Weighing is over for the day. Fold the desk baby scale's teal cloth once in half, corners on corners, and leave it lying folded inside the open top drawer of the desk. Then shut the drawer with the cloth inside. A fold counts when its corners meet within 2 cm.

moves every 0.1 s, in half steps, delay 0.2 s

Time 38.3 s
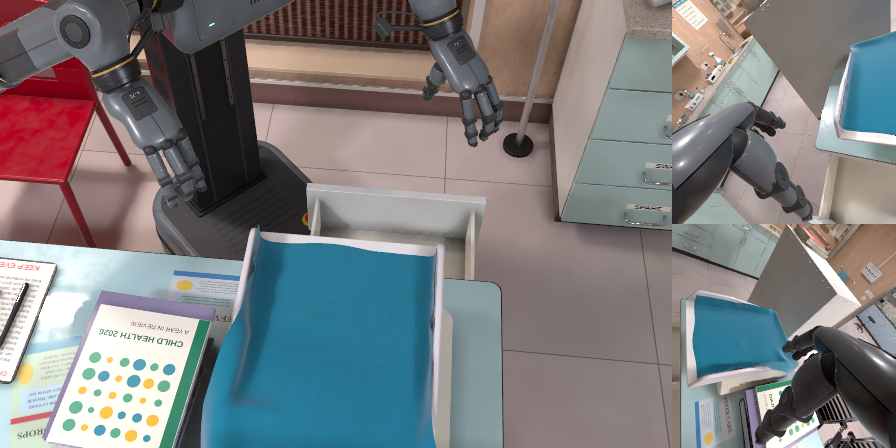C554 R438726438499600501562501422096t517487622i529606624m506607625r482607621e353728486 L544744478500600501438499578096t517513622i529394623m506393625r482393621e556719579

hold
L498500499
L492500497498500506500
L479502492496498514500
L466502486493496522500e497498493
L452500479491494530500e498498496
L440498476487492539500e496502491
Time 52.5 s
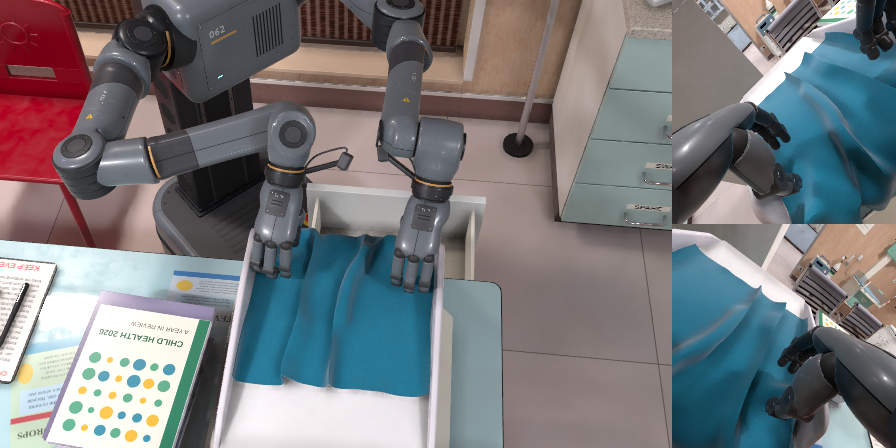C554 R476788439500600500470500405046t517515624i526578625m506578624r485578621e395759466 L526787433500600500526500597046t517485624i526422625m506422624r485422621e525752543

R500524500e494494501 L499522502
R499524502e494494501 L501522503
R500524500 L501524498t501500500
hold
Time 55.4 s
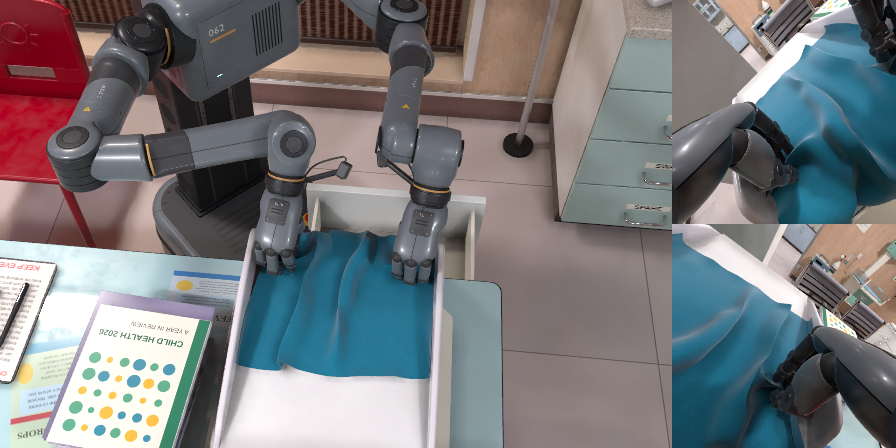C554 R476792439501600499470499405009t517525623i524550625m506552623r487548621e393757467 L526792434501600500528500596011t515474625i524444625m506449625r487452621e528756544

Rm500497501 Lt502490499i499506499
Rt501512498i500495498m500501500 Lt502489499
Rt502523494i499488495m500498498
Rt503531489i499484492m500496496 Lt502488497i500504499m500503499
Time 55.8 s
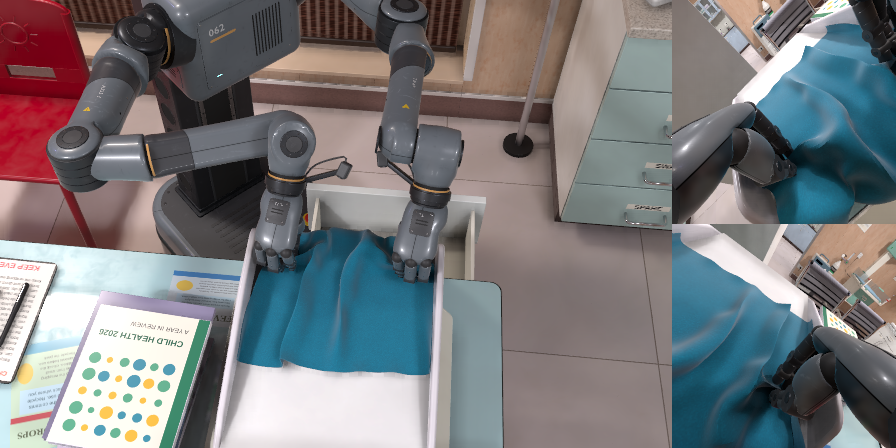C554 R476792439501600499470500405005t517526623i524548624m506547623r487548621e393757467 L526792434501600500528500596001t515468625i524450625m506452625r487452621e528756544

Rm500494497 Lt503477492i499511496m500506497
Rt503528490m500493497 Lt505466486i499518492m500509495
Rm500492497 Lt505464484i498519491m500510494
Rt503529489
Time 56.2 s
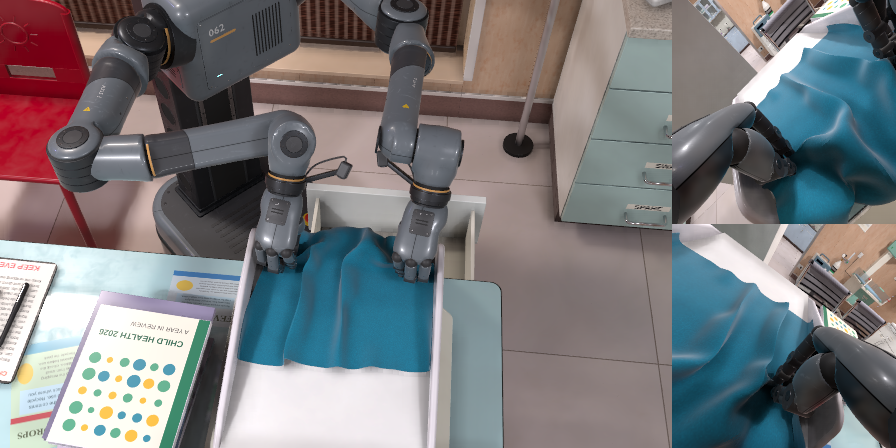C554 R476793439501600500470500405000t517531622i523545623m506549623r487548621e393757467 L526792434501600500528500596000t515467625i524451625m506452625r487452621e528756544

Rm500491496
hold
hold
hold
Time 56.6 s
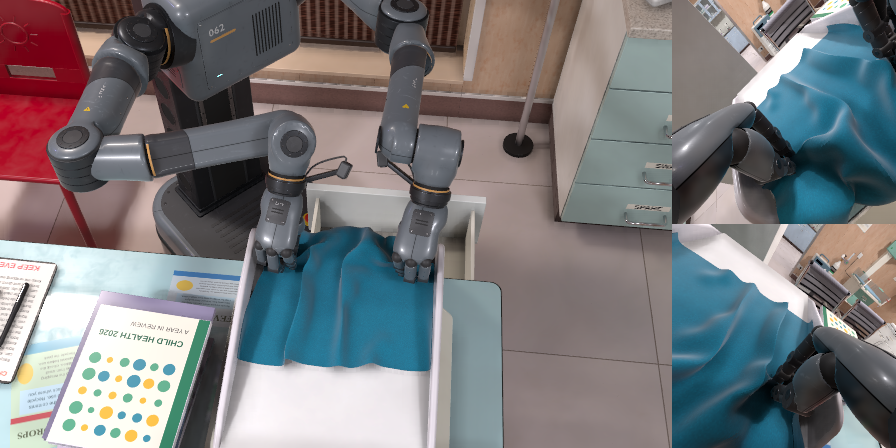C554 R476793439501600499470500405000t517531623i523546624m506548624r487548621e393757467 L526792434500600500528500596000t515466625i524451624m506452625r487452621e528756544

hold
hold
hold
R500500493502496501500e493482503 L503502492502496501500
R500476493502490501500e490466505 L503480492502492501500
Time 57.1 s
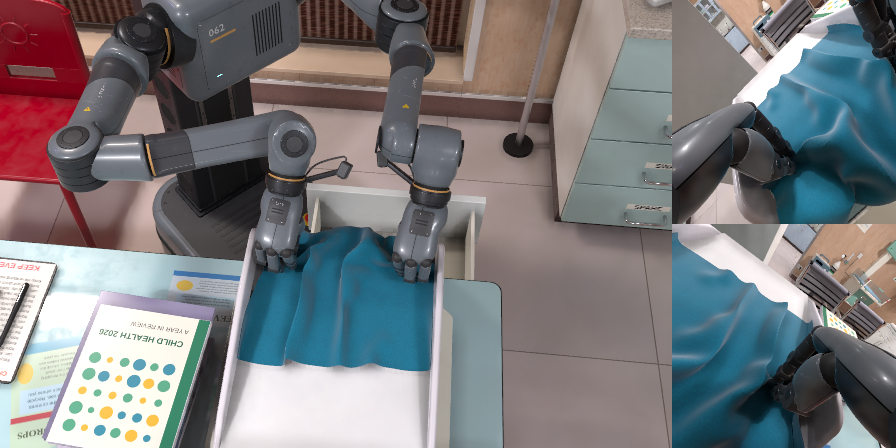C554 R476793439501600499470499405000t517531623i523546624m506548624r487548621e393757467 L526792434500600500528500596000t515466625i524451624m506452625r487452621e528756544

R498458496500488500500e487470506 L502462494497490501500
R495442504496486500500e484474506 L502444501494488501500
R491438511492484502500m500490495 L505440503492486502500
R486444508489484502500 L513444501489486502500
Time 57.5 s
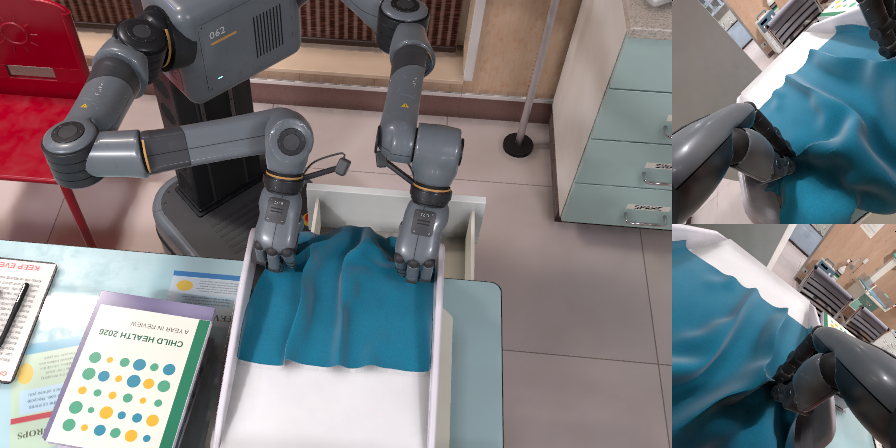C554 R476788438500600500475500403000t517532623i523547624m506549624r487548621e391752467 L526788433500600500523500597000t515466625i524452624m506451625r487452621e528753545

R478456505489486502500t503529489 L521456497489488502500
R471464508490490501500 L530464498490492501500
R466474509493496500500 L533474500493496500500
R464482508494498501500 L538480500493498500500
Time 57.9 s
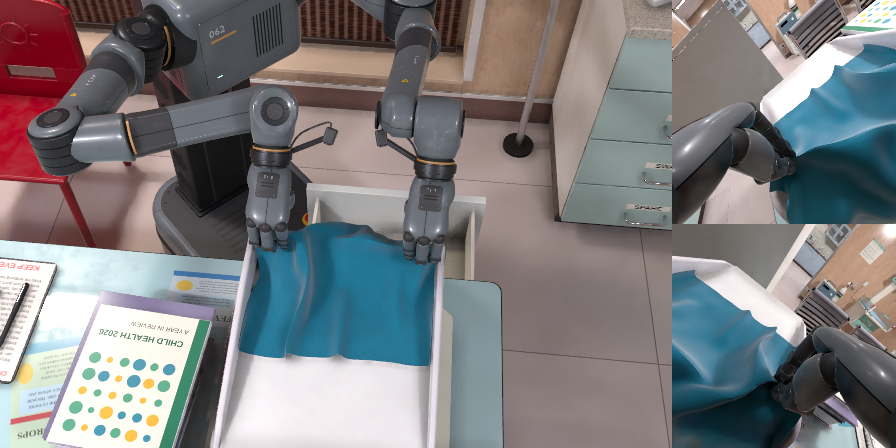C554 R473776439499600493487493401000t517532623i523547624m506548624r487548621e386747469 L529776433499600493513507599000t515466625i524452624m506451625r487452621e531749547

R478490505496500502500 L524492499
R492498502
hold
L509502501
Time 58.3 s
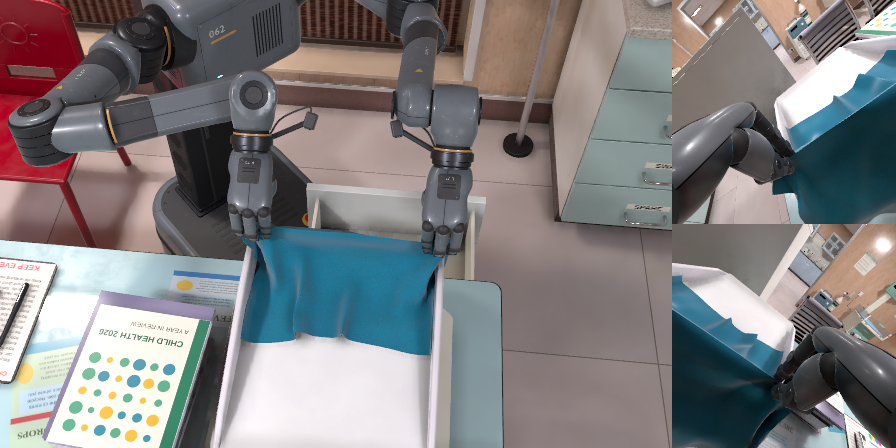C554 R467771441499599488489488401000t517533623i524548624m506548624r487548621e380745472 L534771433498599488511512599000t515466625i524452624m506452625r487452621e532748548

hold
hold
hold
hold
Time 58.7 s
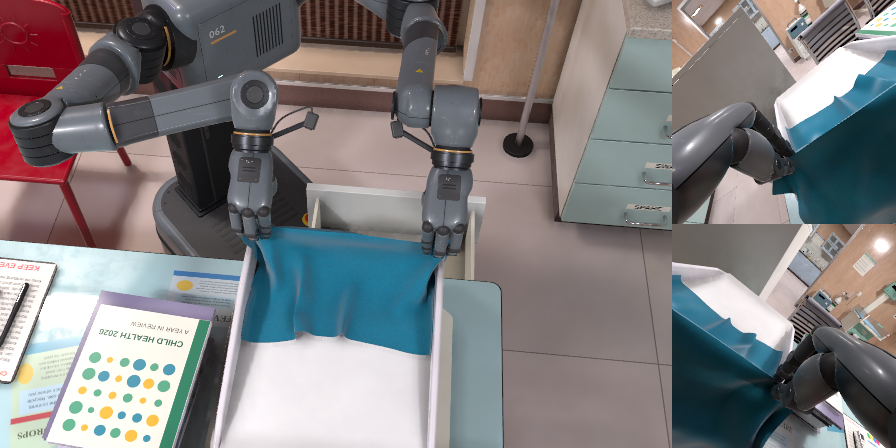C554 R467772441499599488489488401000t517533623i524548624m506548624r487548621e380745472 L535771432498599488511512599000t515466625i524452624m506452625r487452621e532748548

hold
hold
hold
hold
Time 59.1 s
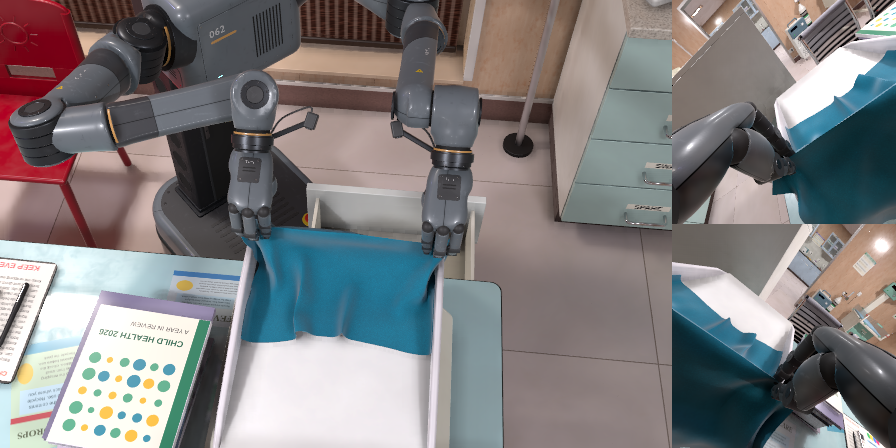C554 R467772441499599488489488401000t517533623i524548624m506548624r487548621e380745472 L535771432498599488511512599000t515466625i524452624m506452625r487452621e532748548

hold
hold
hold
hold
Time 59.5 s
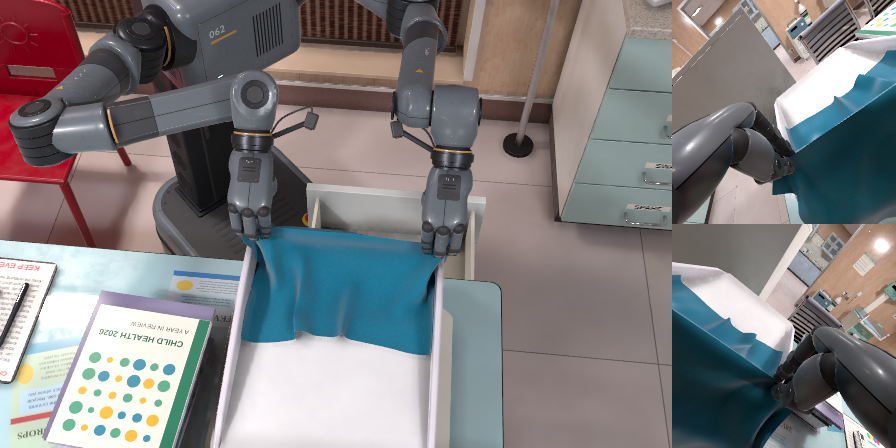C554 R467772441499599488489488401000t517533623i524548624m506548624r487548621e380745472 L535771432498599488511512599000t515466625i524452624m506452625r487452621e532748548

hold
hold
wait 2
R500474522506500499500 L510474525503500499500
R506446546508500498500e511468505 L514446549508500498500
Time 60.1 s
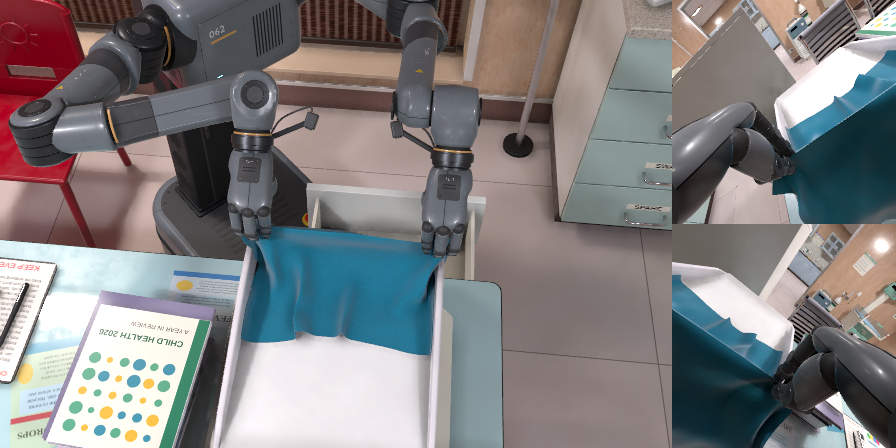C554 R467772441499599488489488401000t517533623i524548624m506548624r487548621e380745472 L535772432498599488511512599000t515466625i524452624m506452625r487452621e532748548

R511434561509500501500e515448510 L517434563508500498500e530462535
R515436566509500501500e519438515 L518438568508500498500
R523440572510500499500e525434516 L528442572510500499500
R531446579508500498500e532432520 L536450577510500499500
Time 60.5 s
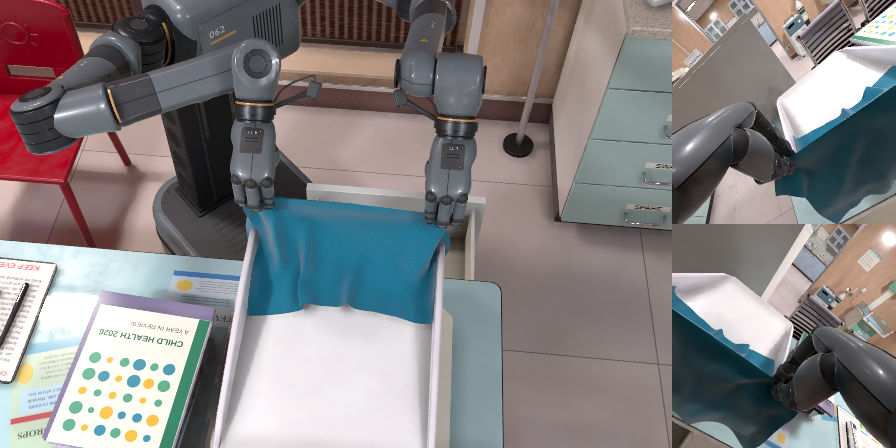C554 R469761451499600493489493401000t517533623i524548624m506548624r487548621e382739473 L536761443499600492511508599000t515466625i524452624m506452625r487452621e537744554

R535456584507500500500e534432524 L539458584508500498500
R537464587509500501500e537432528 L543466589508500498500
R537482590510500499500e535434534 L544484592512500500500
R538502593513500499500e533436538 L544506592513500499500
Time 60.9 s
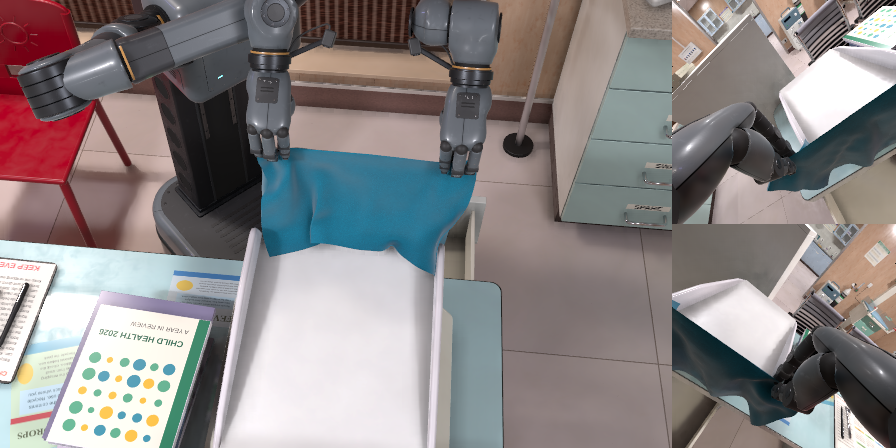C554 R475751468500600499489499401000t517533623i524548624m506548624r487548621e389725477 L543750460500600498511502599000t515466625i524452624m506452625r487452621e545739565

R538516593513500499500e533440542 L541518592514500497500
R536520592513500499500e536450537 L541522592515500498500
R532526591513500499500e539468525 L537528590514500500500
R528532586515500498500e540480516 L533534585514500500500
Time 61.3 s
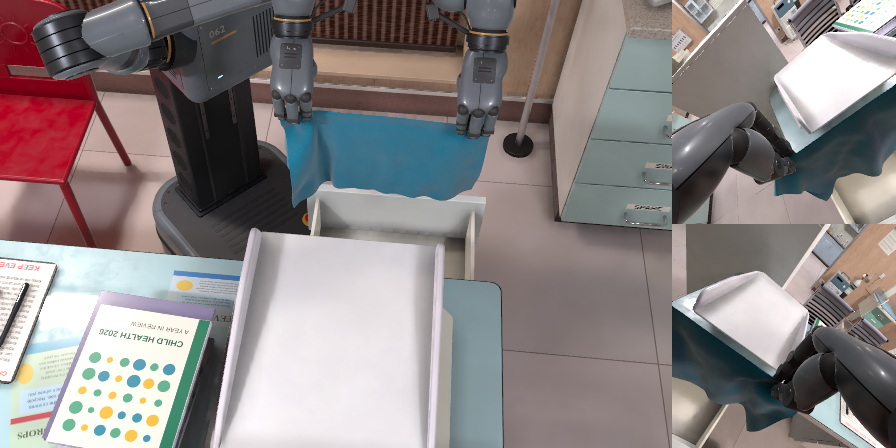C554 R484752488501600507489507401000t517533623i524548624m506548624r487548621e397711485 L551751480501600506511494599000t515466625i524451624m506451625r487452621e553739580

R523536579515500498500 L528538579515500498500
R519540574515500498500 L526542575515500498500
R516542572514500500500 L523544572515500498500
R518544573514500500500 L522546573515500498500
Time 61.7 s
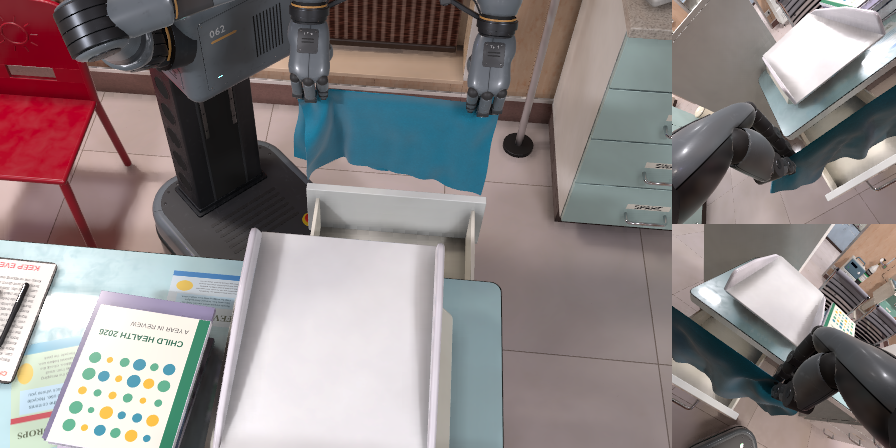C554 R490759506502599517489517402000t517533623i524548624m506548624r487548621e406706489 L557758498502599516511484598000t515465625i524451624m506451625r487452621e558741595

R518544573515500498500 L522544573515500498500
R515542569514500497500 L521540568515500498500
R508526543508500498500 L514526542510500499500
hold
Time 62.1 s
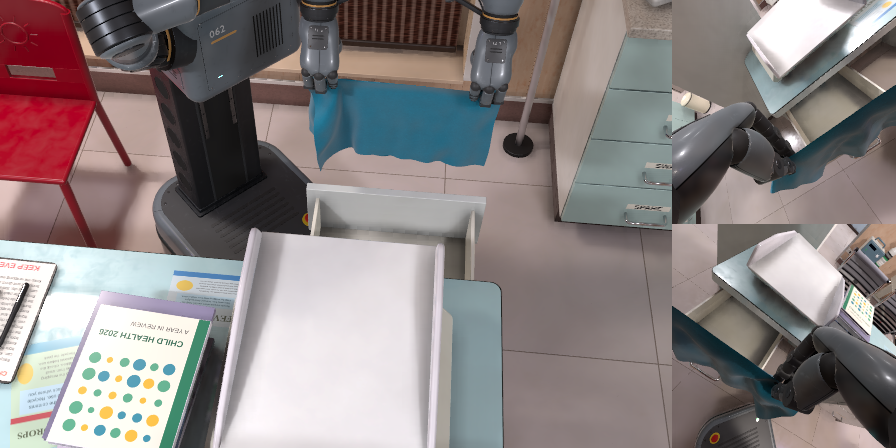C554 R494768522503596527489527404000t517533623i524548624m506548624r487548621e414706490 L561768514503596526511474596000t515465625i524451624m506451625r487452621e560744607

L502502501
R497500501
hold
hold
